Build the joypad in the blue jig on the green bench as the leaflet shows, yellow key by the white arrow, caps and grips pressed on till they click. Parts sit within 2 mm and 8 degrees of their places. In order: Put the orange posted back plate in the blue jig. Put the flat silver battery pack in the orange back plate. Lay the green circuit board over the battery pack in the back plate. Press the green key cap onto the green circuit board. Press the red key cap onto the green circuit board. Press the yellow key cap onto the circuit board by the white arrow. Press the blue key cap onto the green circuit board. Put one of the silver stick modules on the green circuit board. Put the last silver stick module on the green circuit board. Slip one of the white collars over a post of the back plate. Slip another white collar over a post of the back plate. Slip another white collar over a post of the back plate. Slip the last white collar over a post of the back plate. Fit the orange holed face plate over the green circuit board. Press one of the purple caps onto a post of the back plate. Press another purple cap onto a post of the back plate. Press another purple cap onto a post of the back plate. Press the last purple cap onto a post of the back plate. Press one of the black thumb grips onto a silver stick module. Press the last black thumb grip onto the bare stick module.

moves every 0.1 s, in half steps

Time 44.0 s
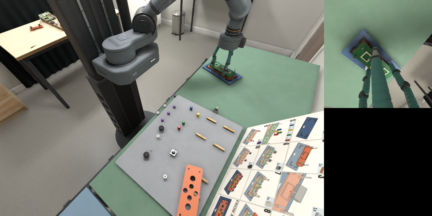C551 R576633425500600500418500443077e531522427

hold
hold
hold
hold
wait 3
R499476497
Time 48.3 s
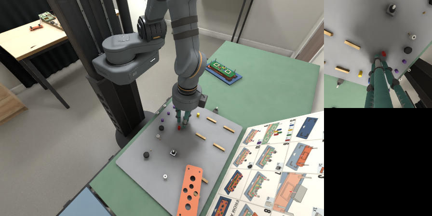C551 R515636339500600501418501443027e502513368

R501502498500502500480
hold
R500498500498500499500
hold
R500500500
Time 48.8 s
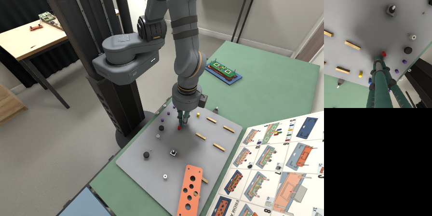C551 R515636339500600500417500444012e502513369

hold
hold
hold
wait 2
R502476501
R504454506
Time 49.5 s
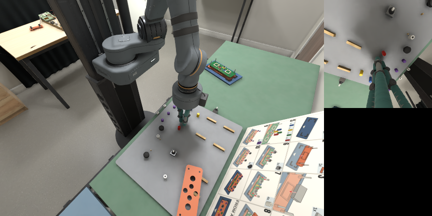C551 R515633339501600500417500444011e502512370

R521450532
R541460559
R556476579
R563488588502498501500
R563494593
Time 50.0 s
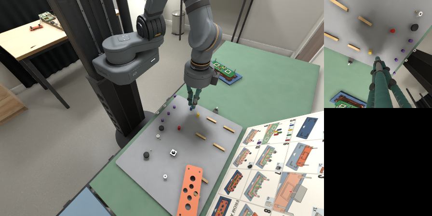C551 R528625357500600500418500443011e504506386

R565496594
R565496594
R566496592
R566496592
R566494592
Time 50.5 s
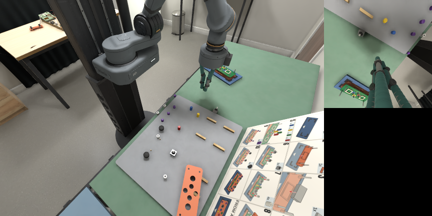C551 R545624382499600500418499443011e511507402

R566494592
R566496592
R566496592502498496500
R564494591
R560496589
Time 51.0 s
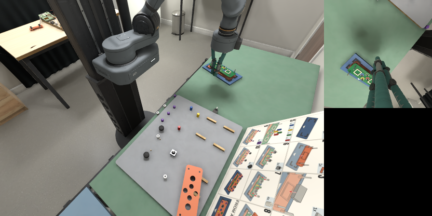C551 R562622406500600500418500443011e518509416

R560496585
R552500573
R543504559
R532508546
R523512532
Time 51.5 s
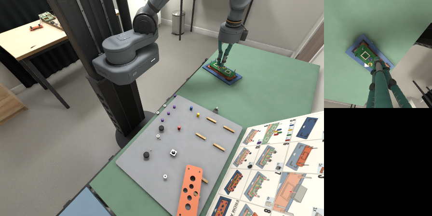C551 R573623423500600500418500442011e525515425

R512518517e510520511
R506520507
R501512503
R500504500500500500500
hold
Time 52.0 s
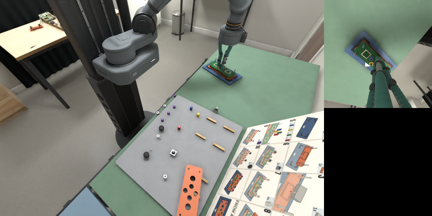C551 R575626425500600501418500443011e527518427

hold
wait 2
R501504498
R501506498
R500508500
R500508500
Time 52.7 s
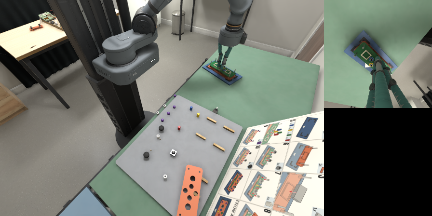C551 R575628425500600501418500443011e528518427

R500510500
R500510500
R500510500
R500514500
R500518500
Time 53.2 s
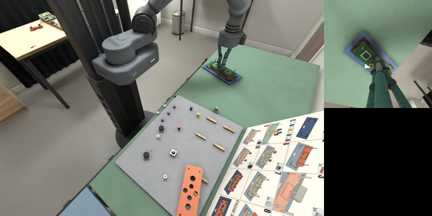C551 R575629425501600500418501443011e528519427

hold
R500512500
R500506500
R500504500
R500502500
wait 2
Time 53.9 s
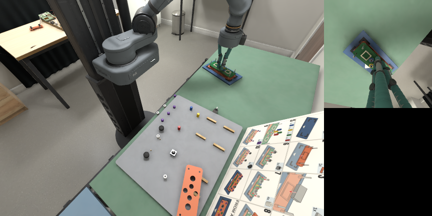C551 R575629425500600500418501443011e528519427

R500502500500500500510
R500502500500500500509
hold
hold
hold
hold
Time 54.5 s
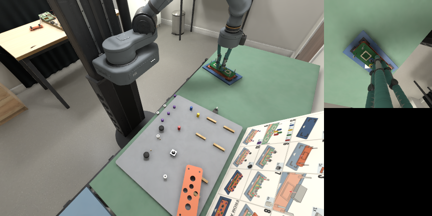C551 R575629425500600500418500443020e528519427

R496476498
R493456492
R477458465
R457472436500500500507
R444488417
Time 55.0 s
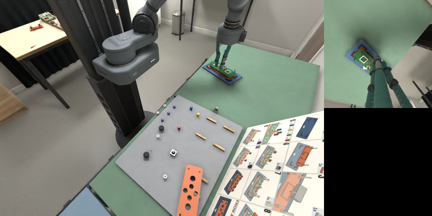C551 R568621415501600501418501443024e522513423

R437498412
R436504413499502502500
R437504412
R437504412
R437504412
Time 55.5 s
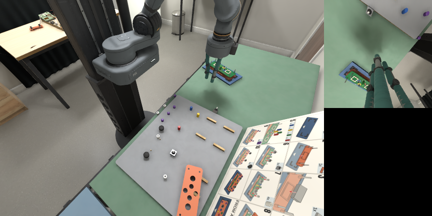C551 R551622392501600501418502443027e513507410

R435504411
R437504412
R437504412498502504500e480500453
R437504412
R436504413
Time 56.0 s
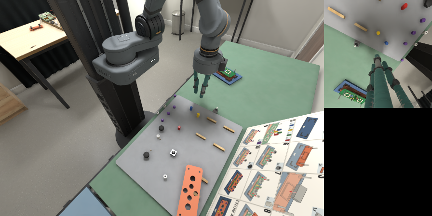C551 R535623368501600501417501444027e507505397

R435504411
R435506411
R437504412
R442504416
R444504421
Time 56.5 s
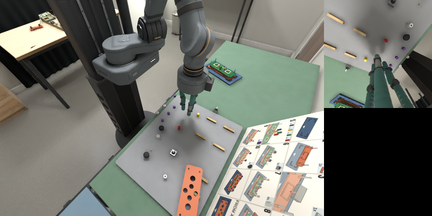C551 R518624345501600501417501444027e501506380

R451506434
R461508447
R472514461
R480516471
R488518483
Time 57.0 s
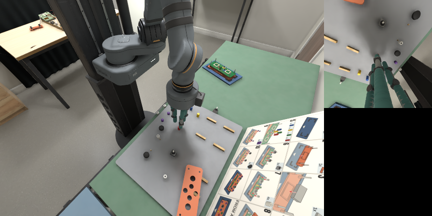C551 R510627333500600501417501444027e498508369

R494520493
hold
R502504501
hold
hold
R500500500
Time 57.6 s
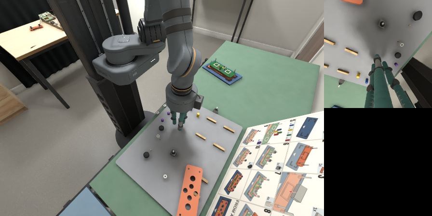C551 R510630332500600501417500444027e498510367

hold
hold
R500516500
R501532498
R502532501
R502522501
